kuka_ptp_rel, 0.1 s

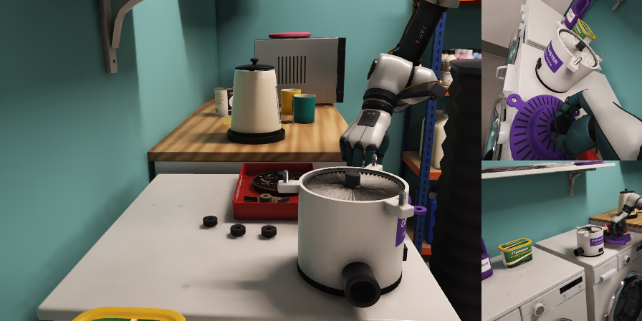R joints -21 21 129 1 -73 31, 332 -318 78, 0 0 -100, 95 -30 0, 22, tips 15 29 124, 24 66 125, 7 66 125, -10 41 57, -22 41 52. Torso joints 460. Base. Camera 1133 -267 354, -89 -35 -28, -36 93 -3

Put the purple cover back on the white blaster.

PTP_REL {A1 1.39, A2 -2.30, A3 2.65, A4 -2.74, A5 -5.14, A6 0.85}
GRIP(6.7)
